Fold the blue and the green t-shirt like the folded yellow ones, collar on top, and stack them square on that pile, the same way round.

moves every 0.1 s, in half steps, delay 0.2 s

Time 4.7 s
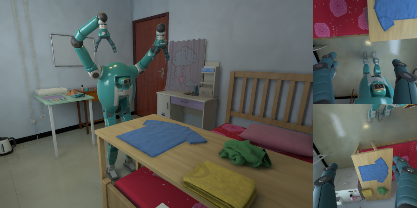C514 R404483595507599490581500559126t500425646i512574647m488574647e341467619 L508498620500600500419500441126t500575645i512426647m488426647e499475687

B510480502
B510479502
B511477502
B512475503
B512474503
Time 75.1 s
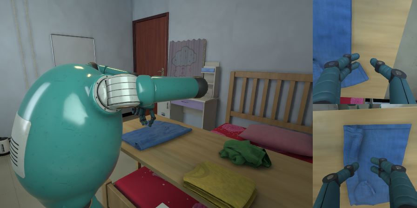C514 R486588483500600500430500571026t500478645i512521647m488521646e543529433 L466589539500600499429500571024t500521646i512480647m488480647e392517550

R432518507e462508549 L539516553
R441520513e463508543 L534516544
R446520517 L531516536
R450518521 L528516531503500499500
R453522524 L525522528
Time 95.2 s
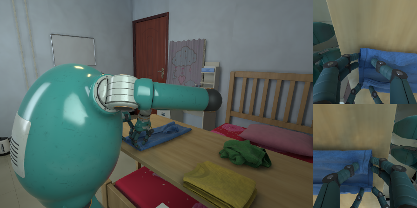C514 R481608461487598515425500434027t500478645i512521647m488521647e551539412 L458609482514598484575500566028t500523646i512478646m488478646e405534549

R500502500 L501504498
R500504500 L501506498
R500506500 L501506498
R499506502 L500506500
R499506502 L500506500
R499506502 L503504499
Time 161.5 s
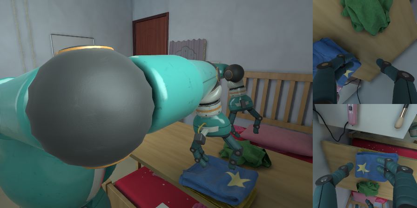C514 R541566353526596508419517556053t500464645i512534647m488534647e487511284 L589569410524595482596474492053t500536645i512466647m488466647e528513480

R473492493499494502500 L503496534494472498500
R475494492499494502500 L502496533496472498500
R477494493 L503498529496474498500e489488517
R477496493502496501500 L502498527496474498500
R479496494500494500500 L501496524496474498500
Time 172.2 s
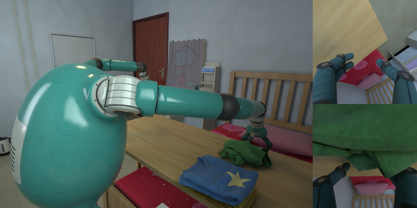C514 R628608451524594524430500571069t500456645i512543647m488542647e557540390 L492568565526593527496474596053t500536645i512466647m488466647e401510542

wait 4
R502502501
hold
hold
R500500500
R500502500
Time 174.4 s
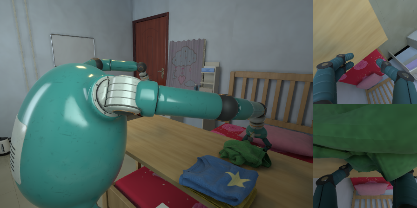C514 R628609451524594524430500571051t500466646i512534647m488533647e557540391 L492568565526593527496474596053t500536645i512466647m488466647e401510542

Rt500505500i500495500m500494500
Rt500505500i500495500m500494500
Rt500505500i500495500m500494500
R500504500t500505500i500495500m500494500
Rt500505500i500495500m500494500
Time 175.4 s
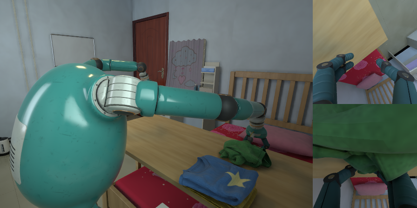C514 R628609452524594524430500571023t500480646i512524647m488517647e556541392 L491568565526593527496474596053t500536645i512466647m488466647e401510542

Rt500505500i500495500m500494500
Rt500505500i500495500m500494500
Rt500505500i500494500m500494500
R503502499t500505500m500493499
Rt500505500i500494500m500493499
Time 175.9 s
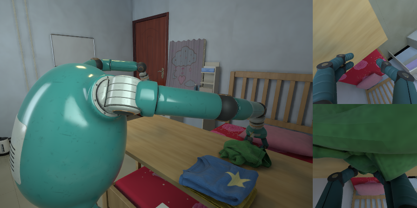C514 R628609452524594524430500571010t500487646i512519647m488509647e556541392 L491568565526593527496474596053t500536645i512466647m488466647e401510542

Rt500506500i500494500
R500504500t500506499m500495499
Rt500503499i500494500
Ri500494500m500496499
R501502498i500493499
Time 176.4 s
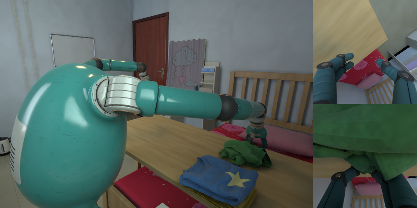C514 R628609452524594524430500571001t500491647i512513647m488505648e556541392 L491568565526593527496474596053t500536645i512466647m488466647e401510542

R501504498i500493499
Ri500493499
Ri500493499
Ri500493499m500497498
Ri500492499
Rt500508497i500494498m500493497
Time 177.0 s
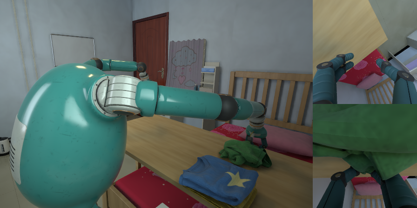C514 R628609452524594524430500571000t500490647i512507648m488505648e556540392 L491568565526593527496474596053t500536645i512466647m488466647e401510542

Rt500516492i500489494m500487494
R503504497t500523488i500483491m500481491
R501502498t500525486i500482490m500479489
Rt500524487
R500502500
Rt500521489i500484492m500482491
Rt500518491i500487494m500485493
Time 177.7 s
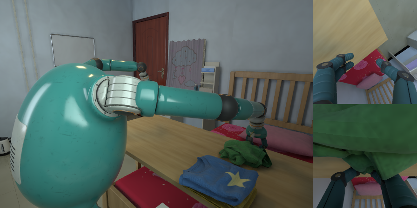C514 R628609452524594524430500571000t500491646i512506647m488504648e557540391 L492568565526593527496474596053t500536645i512466647m488466647e401510542

R502504501
Rm500484493
R500502500t500521489i500485492m500482491
Rt500523488i500483492m500481490
R500504500t500524487i500482491m500480489
hold
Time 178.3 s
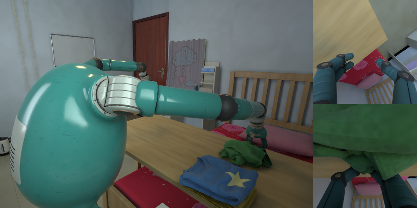C514 R628609452524594524430500571000t500491646i512506647m488504648e556541392 L491568565526593527496474596053t500536645i512466647m488466647e401510542

hold
hold
hold
hold
R500502500
hold
hold
hold
hold
R500504500
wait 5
R500502500
hold
hold
hold
R497490501503500499500
R494478504504500495500
R493470506507500494500t500522489i500484493m500482491
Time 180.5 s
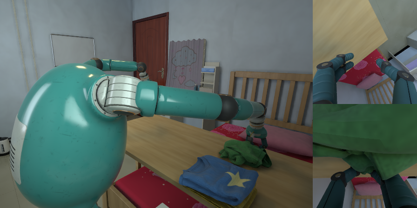C514 R628609452524594524430500571000t500491646i512506647m488504648e557541392 L492568565526593527496474596053t500536645i512466647m488466647e401510542

R490470509507500494500t500515493i500489495m500487494
R489472511507500494500t500513494i500491496m500489495
R487474512506500496500
R487472512504500495500
R483472515504500495500
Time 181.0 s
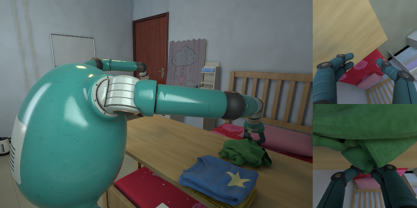C514 R625601454529591529430500571000t500491646i512506647m488504648e558536383 L492567565526593527496474596053t500536645i512466647m488466647e401510542

R480472518504500495500
R480472518503500497500
R476472521505500498500
R474474522506500496500
R474474522505500493500
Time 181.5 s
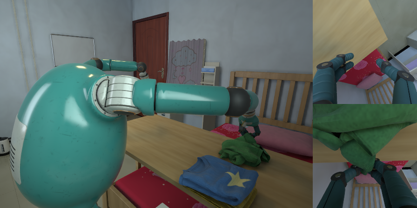C514 R620593458533589532430500571000t500491646i512506647m488504648e559532379 L492568565526593527496474596053t500536645i512466647m488466647e401510542

R472472525504500495500
R470472525506500496500
R470470525506500496500e500480494
R470470525504500495500
R470468525505498493500
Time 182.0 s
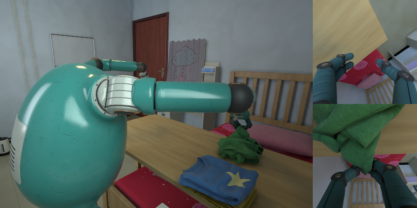C514 R613586465537585537430500572000t500491646i512506647m488504648e559529376 L492568565526593527496474596053t500536645i512466647m488466647e401510542

R471466523507498494500
R469466522507500494500
R468466521507500494500
R467466523507500494500
R468464521507500494500
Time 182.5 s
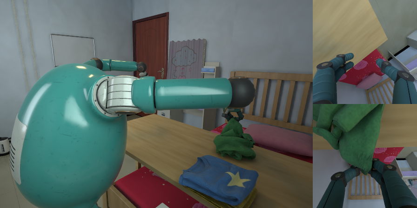C514 R604577471542581542430500571000t500491646i512506647m488504648e559525375 L492567565526593527496474596053t500536645i512466647m488466647e401510543

R468462521507500494500
R468462521507500494500
R466464521507500494500
R464464520507500492500
R463462522507500492500
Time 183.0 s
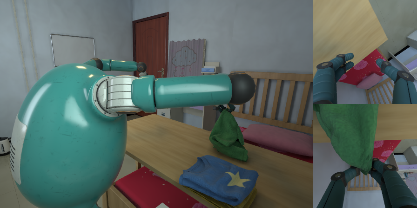C514 R595566477547575547430500571000t500491646i512506647m488504648e559522375 L492568565526593527496474596053t500536645i512466647m488466647e401510543

R464462520506500491500e498482510
R462462519506500491500
R462462519507500494500
R464462520507500494500
R466460521507500492500
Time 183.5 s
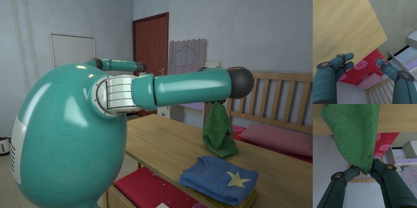C514 R585556482553568551430500572000t500491646i512506647m488504648e558518377 L492567565526593527496474596053t500536645i512466647m488466647e401510542

R465460518507500492500
R465460518507500494500
R465460518507498494500
R465462518507498492500t500515493i500490495m500487494
R465460518507500492500t500513494i500492496m500489495
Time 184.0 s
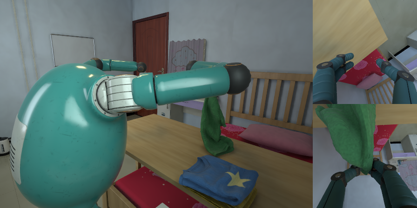C514 R575545487557561556430500571000t500491646i512506647m488504648e558515381 L492568565526593527496474596053t500536645i512466647m488466647e401510542

R463460517505500493500
R463460515505500493500
R466462514507500494500t500515493i500490496m500487494
R466462514507500494500t500517492i500488495m500485493e493478523
R466460514507500494500t500519491i500487494m500484492
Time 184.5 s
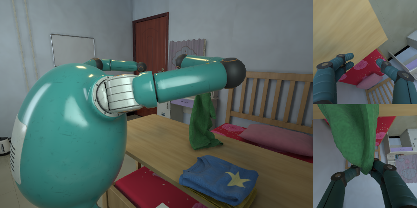C514 R566534492560553559430500571000t500491646i512506647m488504648e557512387 L492568565526593527496474596053t500536645i512466647m488466647e401510543

R466462514505500493500t500521489i500485493m500482491
R466462514505500493500t500523488i500484492m500481490
R469464513507500494500t500523487i500483491m500480489
R469464513507500494500
R469464513505500493500
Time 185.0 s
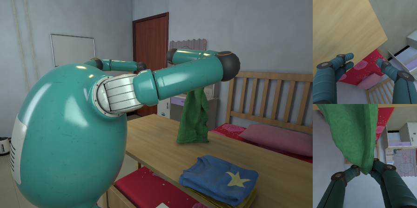C514 R556523495563546562430500571000t500491646i512505647m488504648e555507393 L492568565526593527496474596053t500536645i512466647m488466647e401510543

R469462513505500493500
R471464512507500494500
R472466510507500494500
R472468510504500495500
R472466510504500495500
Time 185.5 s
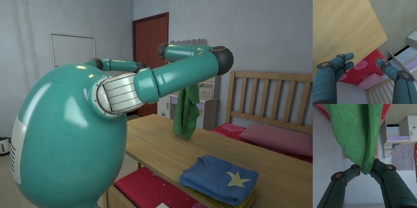C514 R548513499566539565430500571000t500491646i512505647m488504648e552502400 L492568565526593527496474596053t500536645i512466647m488466647e401510543

R474468511504500495500
R475468509504500495500
R477470508503500497500
R477470510503500497500e485478515
R477472510503500497500
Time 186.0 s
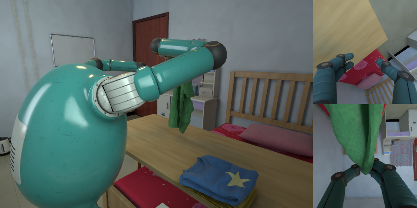C514 R541504501567533566430500571000t500491646i512505647m488504648e549498405 L492568565526593527496474596053t500536645i512466647m488466647e401510543

R477472508504500495500
R478474506504500495500
R480474507503500497500
R483476506503500497500
R481476505
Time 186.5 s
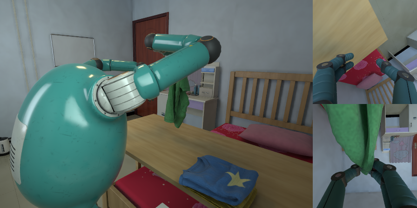C514 R534496503568528567430500571000t500491646i512505647m488504648e545493410 L492568565526593527496474596053t500536645i512466647m488466647e401510543

R483478506503500497500
R490488504
hold
hold
hold
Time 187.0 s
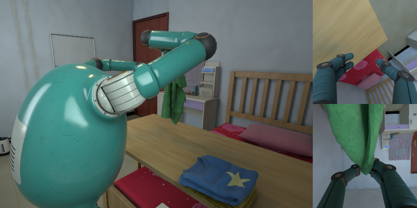C514 R530491505569526568430500571000t500491646i512505647m488504648e542490413 L492568565526593527496474596053t500536645i512466647m488466647e401510543

hold
hold
hold
hold
hold
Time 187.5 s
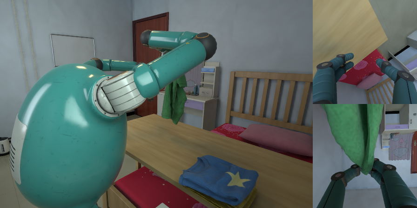C514 R531491505569526568430500571000t500491646i512505647m488504648e542490413 L492568565526593527496474596053t500536645i512466647m488466647e401510543

hold
R500498500
hold
hold
hold
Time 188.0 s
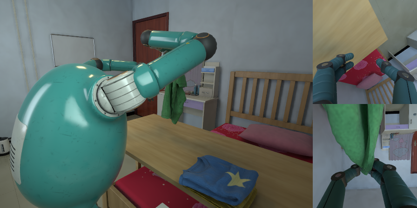C514 R531491505569526568430500571000t500491646i512505647m488504648e542490413 L492568565526593527496474596053t500536645i512466647m488466647e401510543

hold
hold
hold
hold
hold
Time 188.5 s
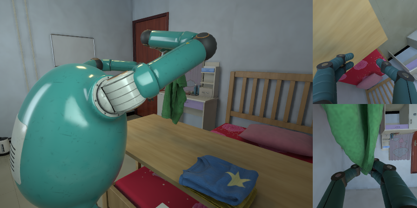C514 R531491505569526568430500571000t500491646i512505647m488504648e542490413 L492568565526593527496474596053t500536645i512466647m488466647e401510543

hold
hold
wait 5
R498500495500502506500
R494500489501504513500
R492500488502504516500
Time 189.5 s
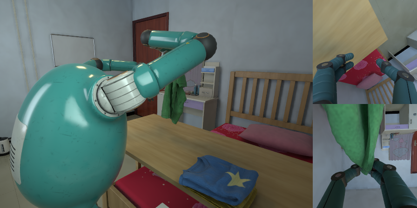C514 R531491505569526568430500571000t500491646i512505647m488504648e542490413 L492568565526593527496474596053t500536645i512466647m488466647e401510543

R494500489501504518500
R494498489501504518500
R495500487503504519500
R493500486502504520500
R493500486502504520500
